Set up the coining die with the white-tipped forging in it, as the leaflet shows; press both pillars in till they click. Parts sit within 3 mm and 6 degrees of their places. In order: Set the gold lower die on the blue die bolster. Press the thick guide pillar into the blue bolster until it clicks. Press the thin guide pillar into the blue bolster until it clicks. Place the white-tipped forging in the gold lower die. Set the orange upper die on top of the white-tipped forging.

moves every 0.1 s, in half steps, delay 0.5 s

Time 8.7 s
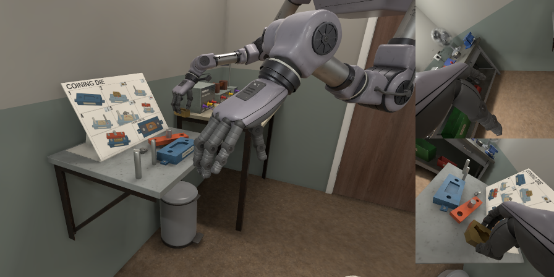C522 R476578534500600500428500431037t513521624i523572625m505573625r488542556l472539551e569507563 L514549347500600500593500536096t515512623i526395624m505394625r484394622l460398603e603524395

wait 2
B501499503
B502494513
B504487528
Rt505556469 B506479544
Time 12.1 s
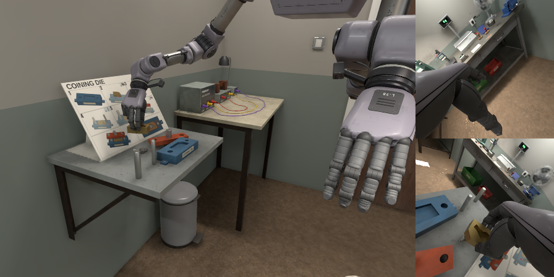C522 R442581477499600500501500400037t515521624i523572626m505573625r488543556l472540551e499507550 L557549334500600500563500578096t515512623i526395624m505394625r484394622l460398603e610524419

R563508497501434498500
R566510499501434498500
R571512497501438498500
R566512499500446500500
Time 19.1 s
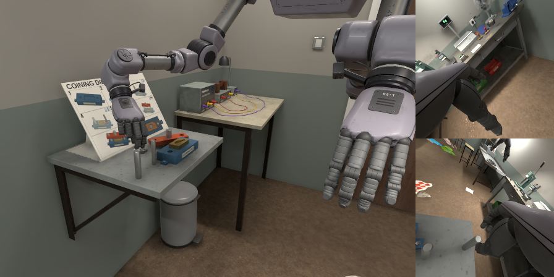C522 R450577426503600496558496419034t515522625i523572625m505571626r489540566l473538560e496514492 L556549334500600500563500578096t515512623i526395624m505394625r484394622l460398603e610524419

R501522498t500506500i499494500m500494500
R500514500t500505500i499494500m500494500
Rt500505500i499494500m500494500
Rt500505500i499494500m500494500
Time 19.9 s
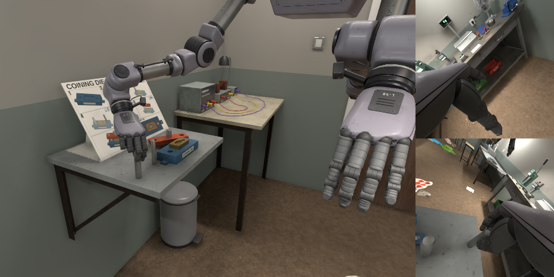C522 R450588426503600496558495419015t515531625i522562626m505561626r489540566l473538560e494511486 L556549334500600500563500578096t515512623i526395624m505394625r484394622l460398603e610524419

Rt506542477i498479490m500479488r500500497l500500497
Rt506540479i498480491m500479489r500500497
Rr500500497l500500498
Rt507540478i498479490m500478488r500500497l500500498
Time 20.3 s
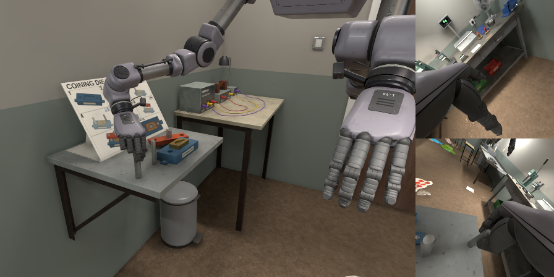C522 R450588426503600496558496419011t514533624i521558625m505560625r489540565l473538559e495511486 L557549334500600500563500578096t515512623i526395624m505394625r484394622l460398603e610524419

R498498499t507541477r500501497l500500498
Rt508542476i498478490m500477487r500501497l500501498
Rt508543475i498477489l500501498
Rt508544474m500476486r500501498l500501498
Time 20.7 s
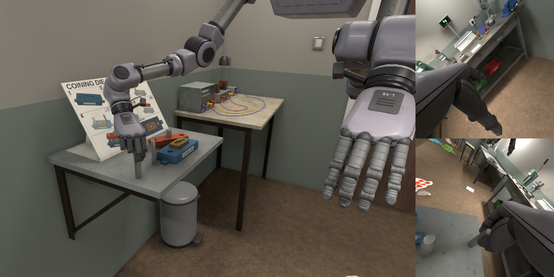C522 R450588426503600496558496419010t514534624i521558625m505560625r489540561l473538556e495511486 L557549334500600500563500578096t515512623i526395624m505394625r484394622l460398603e610524419

Rl500501498
Rr500501499
R500490500
R500478500
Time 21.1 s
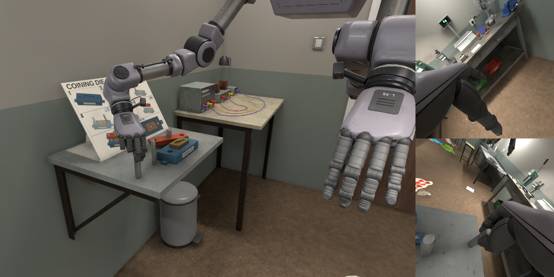C522 R450588426503600496558496419010t514534624i521558625m505560625r488541557l473539553e494511486 L557549334500600500563500578096t515512623i526395624m505394625r484394622l460398603e610524419

R500454500
R501426503
R509404515t509547469i498478488m500471482r500501500l500501499
R522398538t510550465i498476487m500469480
R538416567499500497500
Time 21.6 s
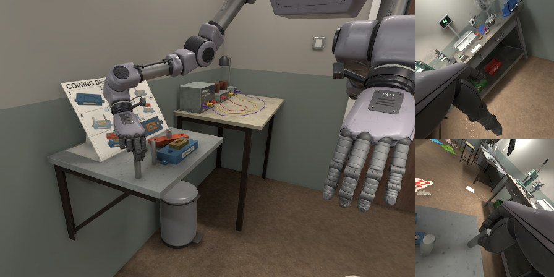C522 R450586426503600496558496419009t514534624i521557625m505561626r488542556l472540551e495512487 L557549334500600500563500578096t515512623i526395624m505394625r484394622l460398603e610524419

R550446593
R559476608497498497500
R563500609
R556526600497500497500
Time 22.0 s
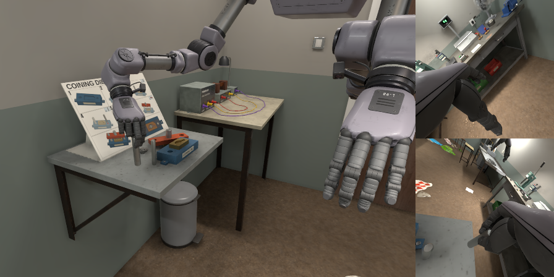C522 R452570428502600496558496419008t514535623i521555624m505561626r488543556l472540551e497516499 L556549334500600500563500578096t515512623i526395624m505394625r484394622l460398603e610524419

R542560573
R524572544
R511564518
R503542508
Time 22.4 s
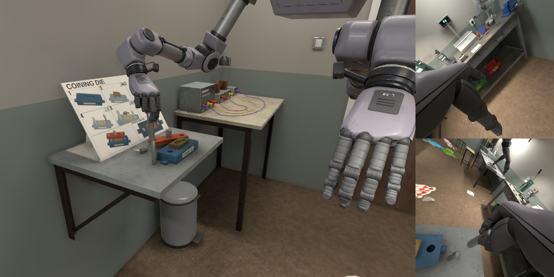C522 R463560447503600495558494419008t514535623i521555624m505561626r488543556l472540550e501517529 L557549334500600500563500578096t515512623i526395624m505394625r484394622l460398603e610524419

R499520502
R498508499
hold
hold
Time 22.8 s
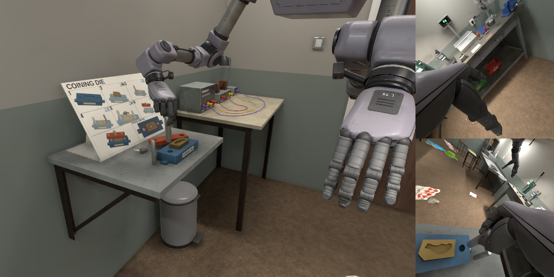C522 R471574461504600494558493419008t514535623i521555624m505561626r488543556l472540550e506516540 L557549334500600500563500578096t515512623i526395624m505394625r484394622l460398603e610524419

Rm500468479
hold
hold
hold
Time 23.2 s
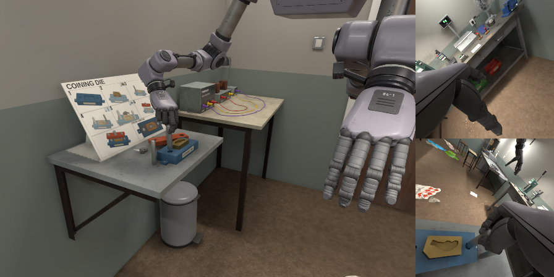C522 R471577461504600494558493419008t514535623i521555624m505561626r488543556l472540550e507517538 L557549334500600500563500578096t515512623i526395624m505394625r484394622l460398603e610524419

hold
R501500503499500502500
R503502503496500505500
R505504504495500506500
R505506504495500506500
R503508503
R502510501
R500512500
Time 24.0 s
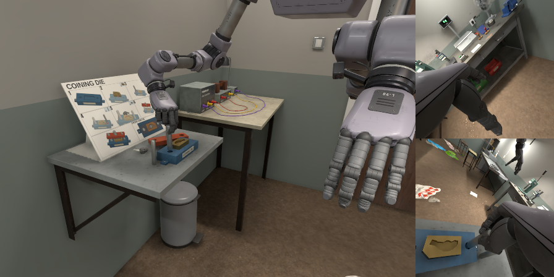C522 R471577461503600493558493419008t514535623i521555624m505561626r488543556l472540550e508517539 L556549334500600500563500578096t515512623i526395624m505394625r484394622l460398603e610524419

R500514500i498477488m500468478
R500518500
R500520500
R500518500
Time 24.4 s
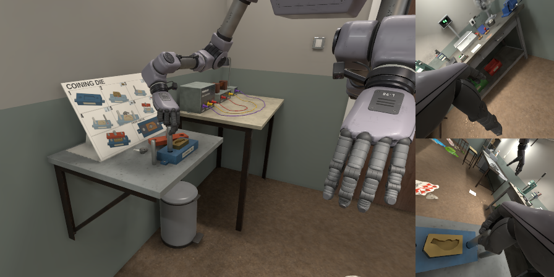C522 R471579462500600491558493419008t514535623i521555624m505561626r488543556l472540550e510517541 L557549334500600500563500578096t515512623i526395624m505394625r484394622l460398603e610524419

R498516499
R498516499
R501518503
R503522503
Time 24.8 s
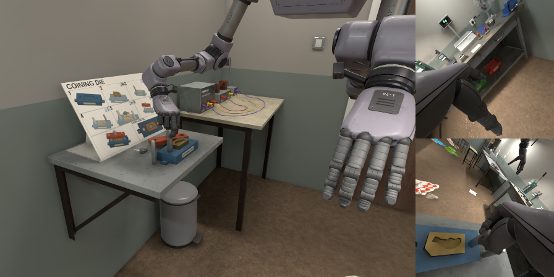C522 R472583462500600491558493419008t514535623i521555624m505561626r488543556l472540550e511519539 L557549334500600500563500578096t515512623i526395624m505394625r484394622l460398603e610524419

R503524503t509550465i498475486m500470482
R500524500
R500526500
hold
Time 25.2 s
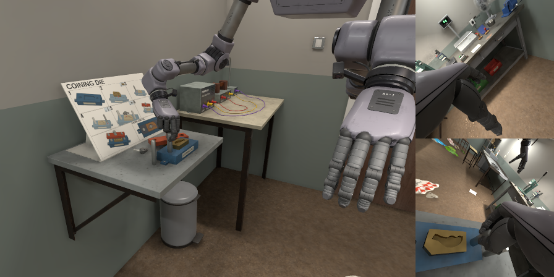C522 R471585461500600490558492419007t514536623i521555624m505561626r488543556l472540550e511519538 L556549334500600500563500578096t515512623i526395624m505394625r484394622l460398603e610524419

R500526500
hold
hold
R500514500
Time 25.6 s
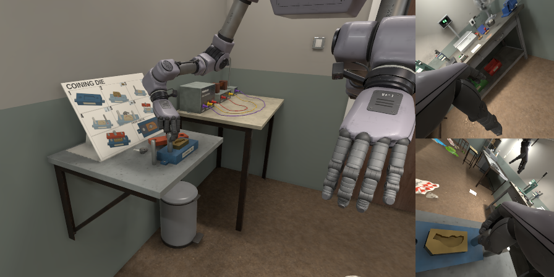C522 R471585462500600490559492419007t515536623i521554624m505561625r488543556l472540550e511519538 L556549334500600500563500578096t515512623i526395624m505394625r484394622l460398603e610524419

R500504500
R500496500
R500492500
R498490499
hold
R498490499
hold
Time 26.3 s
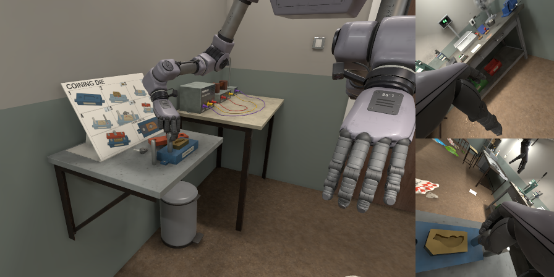C522 R471585462500600490558492419007t515536623i521554624m505561626r488543556l472540550e511519538 L557549334500600500563500578096t515512623i526395624m505394625r484394622l460398603e610524419

hold
R498492499t505529487i499488495m500483492
R498494499t501500500i500501500m500499500
Rt500499500m500500499
Ri500501500m500500499
